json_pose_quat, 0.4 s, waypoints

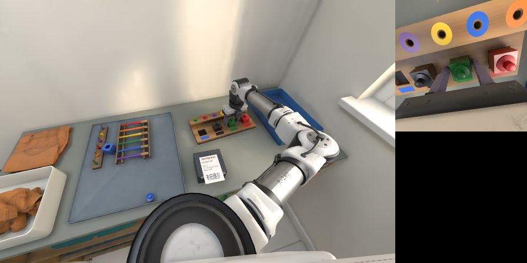R 780 -226 860, 1 0 -100, 27 -96 0, 55. Base. Camera 246 -6 1462, 62 -5 -78, -7 -100 0
{"arm": {"position": [0.780, -0.226, 0.860], "rotation": [0.000, -0.991, -0.135, -0.006], "gripper": 0.055}, "base": [0.000, 0.000, 0.000]}

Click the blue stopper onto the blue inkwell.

{"arm": {"position": [0.769, -0.214, 0.911], "rotation": [0.000, -0.984, -0.177, -0.007], "gripper": 0.058}}
